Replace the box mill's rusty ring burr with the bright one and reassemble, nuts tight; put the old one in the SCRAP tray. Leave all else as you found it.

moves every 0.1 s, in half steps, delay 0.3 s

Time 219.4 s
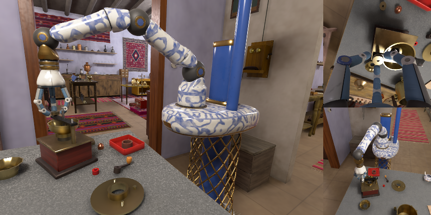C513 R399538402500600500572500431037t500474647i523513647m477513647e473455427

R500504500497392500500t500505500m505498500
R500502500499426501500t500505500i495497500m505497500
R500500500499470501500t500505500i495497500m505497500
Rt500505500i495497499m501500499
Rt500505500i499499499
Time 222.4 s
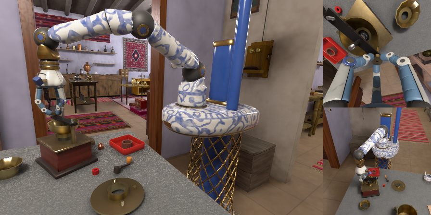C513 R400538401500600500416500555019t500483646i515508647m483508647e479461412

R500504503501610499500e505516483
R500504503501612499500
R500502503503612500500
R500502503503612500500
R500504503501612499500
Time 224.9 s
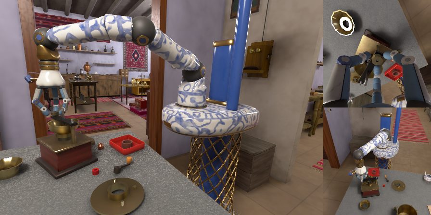C513 R399538401500600500544500590036t500474647i523513646m477513647e480466407

R500500500499386501500
R500500500497386500500
R500502500497388500500
R500502500499388501500
R500502500499388501500e498490511
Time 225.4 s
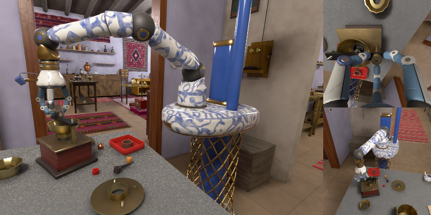C513 R400538401500600500442500582036t500474647i523513646m478513647e479462411

R500502500499388501500
R500502500499388501500
R500500500499388501500
R500502503499388501500
R500502500500388500500
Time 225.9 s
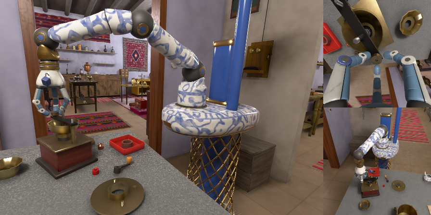C513 R399538401500600500401500490036t500474647i523513646m478513647e478459415

R500502500500388500500
R500502500497388500500e494494516
R500500500497386500500
R500500500499388501500
R500502500499386501500
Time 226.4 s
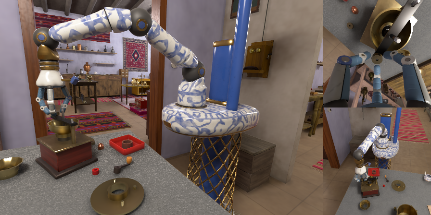C513 R399538402500600500460500408036t500474647i523513646m478513647e476456420

R501502501499388501500
R500502500499388501500
R500502500499388501500
R500502500499388501500e495496514
R501502501499388501500t500504500i497499500m504498500
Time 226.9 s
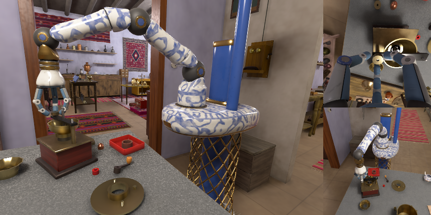C513 R399538402500600500561500421036t500474647i523513646m478513647e474455426

R503502500497388500500t500505500i496498500m505497500
R500502500497398500500t500505500i496498500m505497500
R499502501500438500500t500505500i496498500m505497500
Rt500505500i496498500m505497500
R500502500500498500500t500505500i496498500m501500499
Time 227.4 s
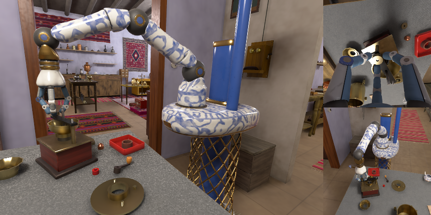C513 R399538401500600500599500512027t500479647i519511646m482510647e472454431

Rt500501499i499499499m504499498
Rt500507496i491495495m512494494
R500502500500506500500t500512494i486492492m518490491
R501502501500522500500t500511495
R501500501500560500500
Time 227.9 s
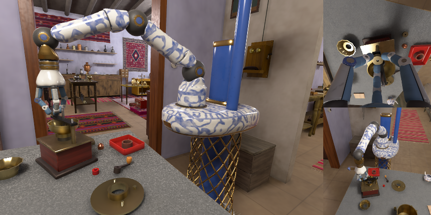C513 R399538401500600500598500521022t500482646i517510646m483509647e471454431

R500500503501594499500
R499502501503608500500t500511495i485494493m516489491
R499502501503610500500t500513494i483493491m518488489e510502474
R500500500501610499500t500514493i480492490m520486488
R500502500501612499500i479491489m521486487
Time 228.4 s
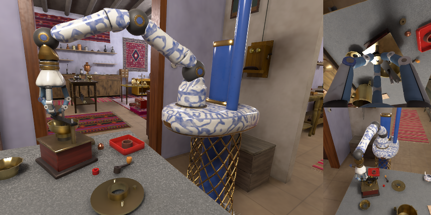C513 R399538402500600500591500459020t500483646i517509646m484510647e473454428

R500502500501612499500
R500502500501612499500t500514493
R500502500501610499500
R500502500503610500500e509508476
R500502500503612500500i478493489m520485488
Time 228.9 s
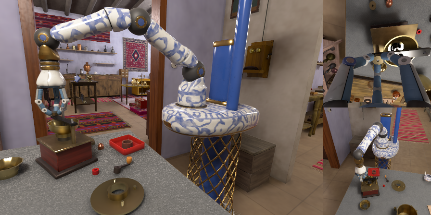C513 R400538402500600500510500401020t500484646i517508646m485510647e475455423

R499502499501612499500
R497502500501612499500
R499502501501610499500
R499502501501610499500e506512478
R499502501501612499500
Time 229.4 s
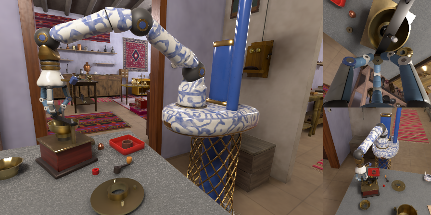C513 R400538402500600500419500442020t500483646i517508646m485509647e477457418

R499502501503612500500
R499502501501610499500
R499502501501610499500
R499502501501612499500t500516492i479495489m520487487
R499502501503612500500e506514481
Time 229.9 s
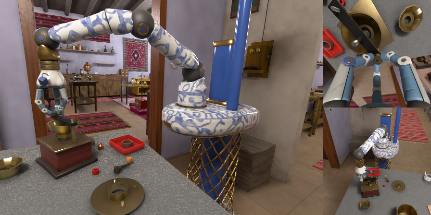C513 R400538401500600500409500541020t500483646i516508646m484508647e478460412

R499502501503612500500
R500502503501612499500
R500502503500612500500
R500502503503612500500e504516484
R500502503501612499500
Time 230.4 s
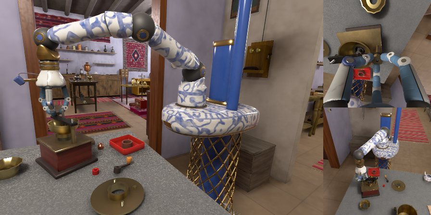C513 R400538401500600500490500600020t500483646i515509646m483508647e479464408

R500502503501610499500
R500502503501610499500
R501502501503610500500i482493490m522488487e502516486
R501502501503602500500t500511495i487495494m516491492
R500502500501562499500t500503499i496499499m505497498
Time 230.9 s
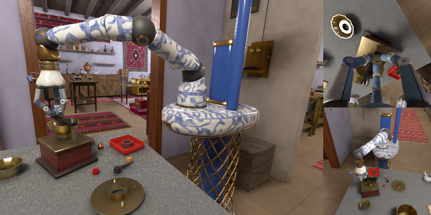C513 R399538401500600500581500558020t500483646i515510645m483508647e480467405

R499502501500524500500t500499500i500501500m499499500
R499502501500506500500t500498500m498500500
R500504500t500498500i501501500
R500504500t500498499i501502499m498500499
Rt500494500i505504500m495503499
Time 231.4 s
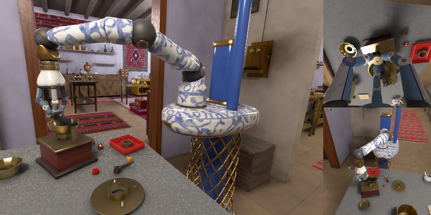C513 R399538402500600500599500512024t500481647i517510646m481509648e480470404

Ri506504500m495504499
Ri504502501m497503500
R500502500500480500500t500498500m500501500
R501502501499438501500
R501502501499406501500i500499500m501500500
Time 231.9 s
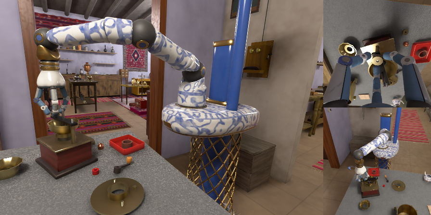C513 R399538402500600500599500512036t500475646i522514646m476512647e480470404

R503500500499398501500e499490504
R500500497499396501500t500504500i496497500m505498500
R500502497499394501500
R499502501500414500500t500504500i496498500m505498500
R500502503500456500500t500504500i495498500m505497500
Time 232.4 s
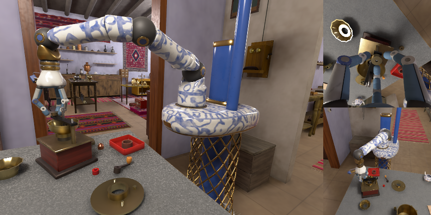C513 R400538401500600500561500579034t500475646i522513647m478512647e480467405

Rt500504500i496498500m501500500
Rt500504500i496497500
Rt500499500i495497500
R500502500500504500500t500506497i492495496m511493495
R500502500500508500500t500513494i485491490m519489490
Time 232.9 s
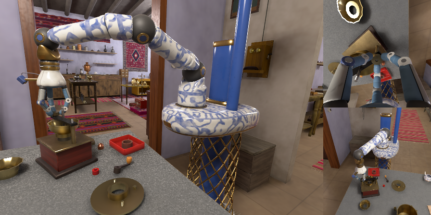C513 R400538402500600500525500597024t500480647i516510647m481511647e480465407

R500502500500528500500t500514494i485491490m518489490
R500502500500562500500t500515493i483490489m519488489
R500502500501584499500m518487489
R500500500501594499500
R500502500501596499500t500515492i481490488m519485488e505514488
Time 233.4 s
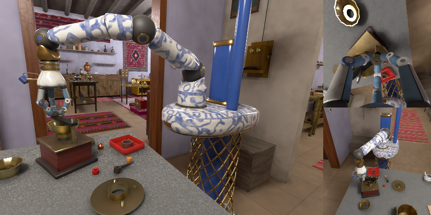C513 R400538402500600500548500588020t500482646i514508646m484511646e480466406

R500502503501594499500t500517491i478489486m521483486
R500500503501576499500t500510495i487494493m512490493
R500500503500542500500t500501500i498500500m500499500
R500502503501516501500t500499500i499502500m498499500
Rt500498500i501503500m498499500
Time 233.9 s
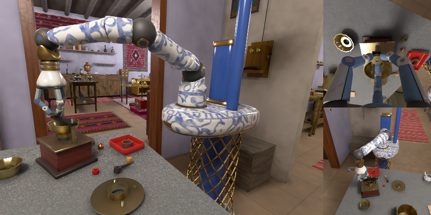C513 R400538401500600500597500524021t500481646i516506646m486512646e481469404

Rt500498500i502503500m498499500
Rt500498500m498500500
Rt500496500i505504500m495501499
Rt500496500
Rm497500500
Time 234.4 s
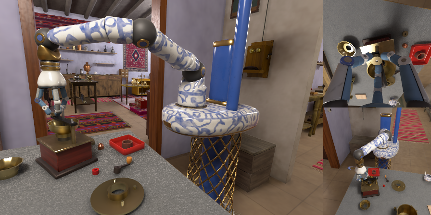C513 R400538402499600500598500517027t500479646i518509646m482513647e481469404

R500500500
R500488500t500499500i501501500
R500470500
R506454511500482500500
R517446523499460499500
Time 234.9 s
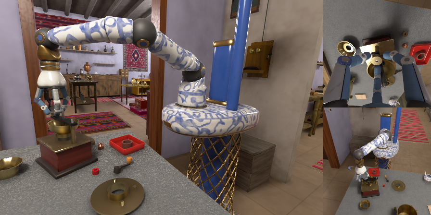C513 R400537402500600500598500517035t500475646i522512646m478514647e481469404

R529464537499432499500e526456505
R538494551499406501500e534454501
R541520556499394501500
R542532558500392500500
R539540552501392501500
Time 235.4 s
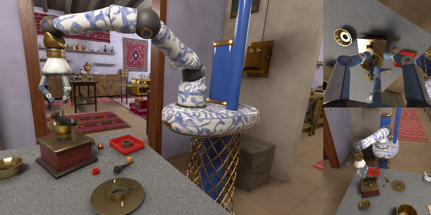C513 R405528410500600499579501561036t500474646i522513646m478513647e486458406

R536548547500392503500
R530558541500390500500
R524564536500392500500e491486524
R520568529499392501500e487492523
R519572523499390501500
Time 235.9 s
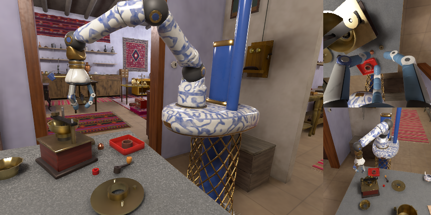C513 R416540423500600500488500599036t500474646i522513646m478513647e490448412

R514574518500390500500
R509574514499394501500
R508576510499398501500
R506576505499404501500
R503566503499430501500
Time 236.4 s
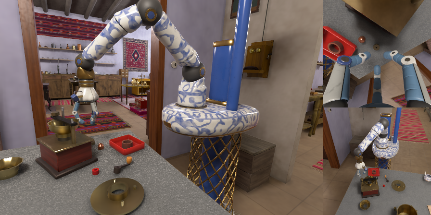C513 R420559429500600500409500542036t500474646i522513646m478513647e483448419

R501550501500464500500
R501532501500486500500
R500516500
hold
hold
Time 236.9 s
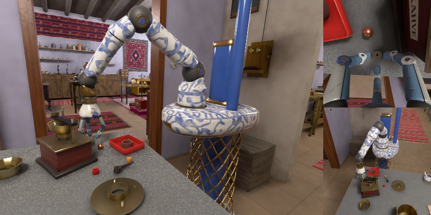C513 R420574430500600500401500489036t500474646i522513646m478513647e476454423

R500502500
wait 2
R500512500
R500522500t500502500i498499500m502498500
R500526500t500504500i496498500m504497500
R501524501t500504500m504497500
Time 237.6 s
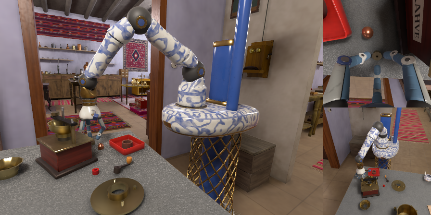C513 R420576430500600500401500490036t500474646i522513646m478513647e475455423

R501516501t500504500i496498500m505497500
Rt500504500i496498500m505497500
Rt500504500i496498500m505497500
R500502500t500504500i501500500m500500499
Rt500505498i493496497m508496496
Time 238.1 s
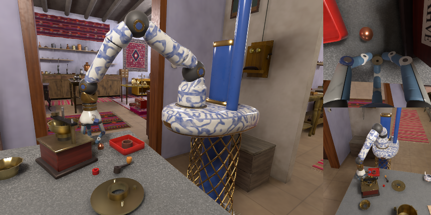C513 R420580430500600500401500490025t500480646i518510647m483510647e473457423

Rt500510495i485491492m516491491
Rt500515492i478488487m522487487
R500494500
R500482500500496500500t500514493i480490489
R499456499500480500500i481491489
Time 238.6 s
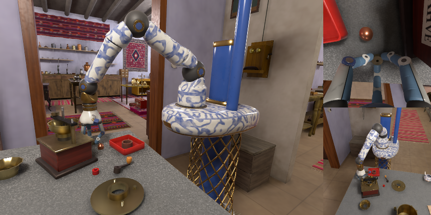C513 R420580430500600500401500490020t500482646i516509646m484509646e473457423

R500434497500458500500e527456509
R502422491500426500500e532448518
R502422486499400501500e531446528
R501422482497390500500
R502424474499388499500
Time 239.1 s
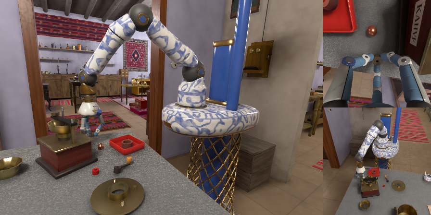C513 R421566429500600500409500458020t500482646i516509646m484509646e479448426

R501428466500388500500
R502430459500388500500
R504434455499388501500
R505440447497388500500
R504446442499388499500
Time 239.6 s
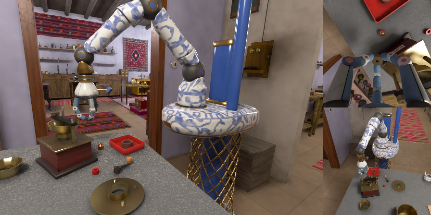C513 R421545421500600500492500400020t500482646i516509646m484509646e486437434

R504452436500388500500e508494500
R505458432497388500500i480492490e505498494
R508462429497388500500
R507468428497388500500
R507474425497390500500
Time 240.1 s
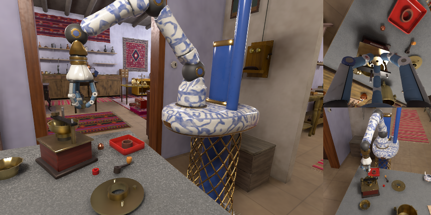C513 R422530405500600500583500444020t500483646i516509646m484509646e489434436

R505494426497396500500
R506516435497408500500
R504532457499440501500
R502536483499472501500
R501526496
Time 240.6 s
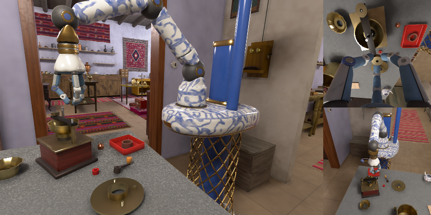C513 R424526385501600500592499539020t500483646i516509646m484509646e484439432

R501514501
hold
Ri481491489m521489488
R499502501
hold
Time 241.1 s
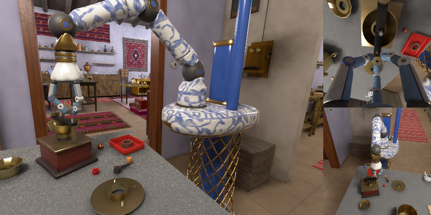C513 R425532383500600500587500550020t500483646i516509646m484509646e482441431

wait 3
R497508500
R494516500
R496522502e489510506
R499522501e489508509
R499520501
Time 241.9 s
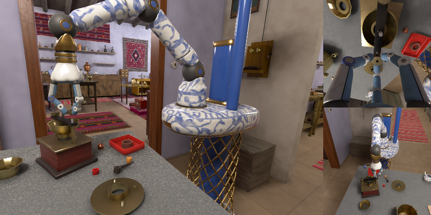C513 R424533383500600500587500550020t500483646i516509646m484509646e482442431

R500520500
hold
R500516500
hold
hold
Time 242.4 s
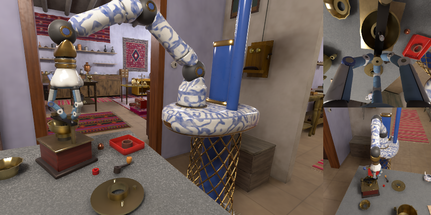C513 R423536383500600500587500550020t500483646i516509645m484509646e480443432

R501506499
R501496499i481492490m521490488
R500488500
R500484500
R500488500
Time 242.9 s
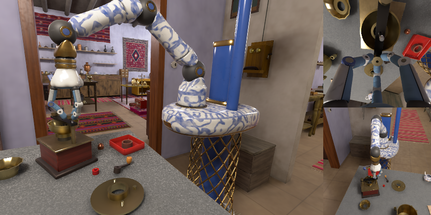C513 R423536383500600500587500550020t500483646i515509645m484509646e480443432

R500494500
hold
hold
hold
hold
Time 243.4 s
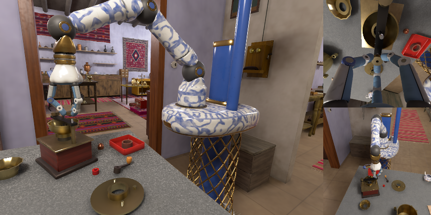C513 R423533383500600500587500550020t500483646i515509646m484509647e481442433

hold
R501504501
R501508501
R500516500
R500520500
R500522500
R500520500t499513493i481493490m522489487
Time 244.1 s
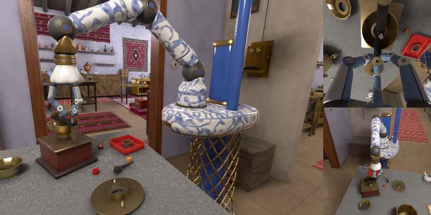C513 R423535383500600500587500550020t500483646i515509646m484509647e480443432

R501518501
hold
hold
R500504500
R500494500
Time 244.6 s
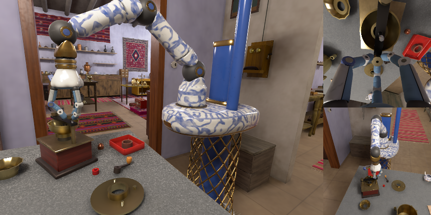C513 R423537383500600500587500550020t500483645i516509645m484509646e480443432

R500488500
R500484500
R500488500
hold
R500498500
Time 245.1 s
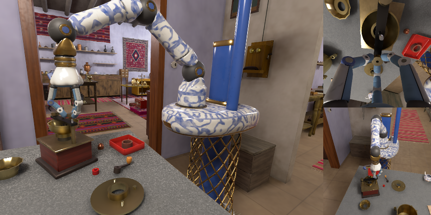C513 R423534383500600500587500550020t500483645i515510646m484509646e480443433

hold
hold
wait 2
R501506501
R501508501
R500514500t499512494
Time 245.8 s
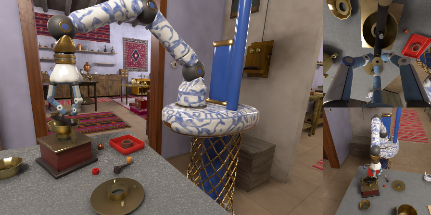C513 R423533383500600500587500550020t500483645i515510646m484509646e481442433

R500520500
R500522500
R500520500
R500516500
R500516500
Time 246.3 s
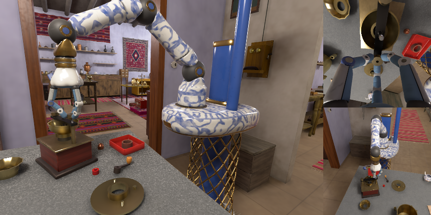C513 R423536383500600500587500550020t500483645i515510645m484509646e480443432

hold
hold
R500506500
R500498500
R501498499
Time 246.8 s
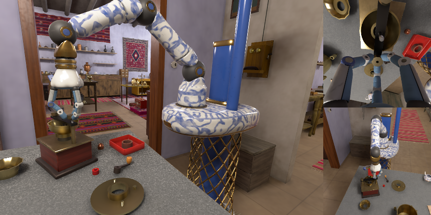C513 R423537383500600500587500550020t500483645i515510645m484509646e480444432

R506500497
R504510498t499512495m523489487
R501518499
R500514500
hold
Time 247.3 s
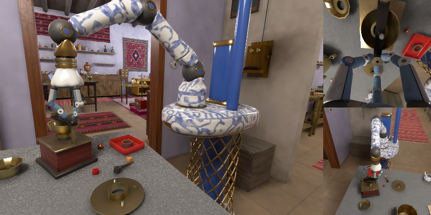C513 R424537383500600500587500550020t500483645i515510645m484509646e480443432

Rt499511494m524489485
Rt499512495m525488485
R500502500t499511494m524489485
Rt499511495
R500504500t499511495
Rt499511495m523489486
Rt499511495i482492491
Rt499511495
Rt499511495
R500504500500508500500t499511495m524489486
R501504501500548500500t499511495
R501504501501590499500t499511495
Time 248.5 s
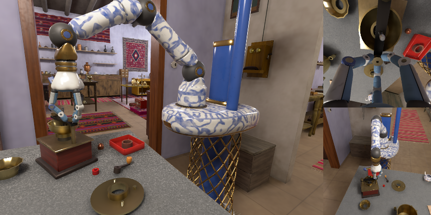C513 R424538383500600500587500550020t500483645i515510646m484510647e479444432

R501504501501612499500t499511495m524488485
R503504500501616499500t499511495
R503504500501616499500t499511495
R501506499503616497500t499511495
R501506499504616498500t499511495e520500469
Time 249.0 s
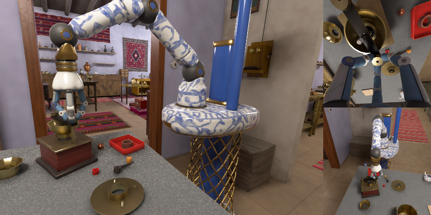C513 R424538383500600500597500474020t500483645i516509646m485510646e483443428

R501504499503616500500t499511495m523488486
R503504497501614499500t499511495
R503506497501614499500t499511495i481494491m523488485
R503506497503616500500t499511495
R503504497503616500500t499511495m523488486
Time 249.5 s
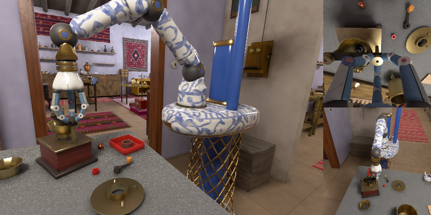C513 R424538383500600500521500402020t500483645i516509646m485510646e487443421

R501506496501614499500t499511495
R500506497501616499500t499511495m523488486e519508471
R500506497501616499500t499511495
R500506497503616500500t499511495
R500506497503616500500t499511495
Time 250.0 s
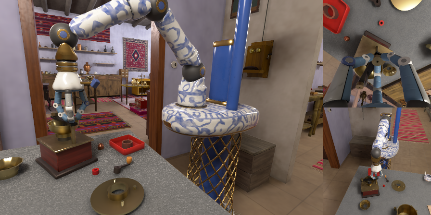C513 R425538383500600500424500436020t500483645i516509646m485510646e491444415

R498506496503616500500t499511495
R498506496500616500500t499511495i481494491
R500506497500616500500t499511494
R499506499503616500500t499511494i482494491e516518471
R499506499503616500500t499511495
